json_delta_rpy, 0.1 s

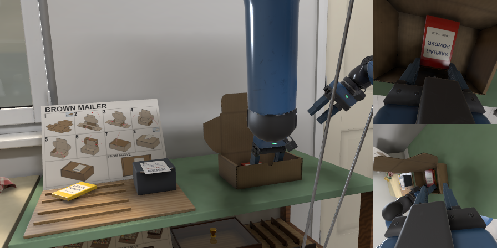R 477 -197 203, 40 60 -69, 3 -77 -64, 40. L 464 6 44, 28 0 -96, 0 -100 0, 73. Base. Camera -428 517 376, 95 -27 -17, -28 -96 -4

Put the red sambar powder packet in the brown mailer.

{"left": {"grip": 0.96}}
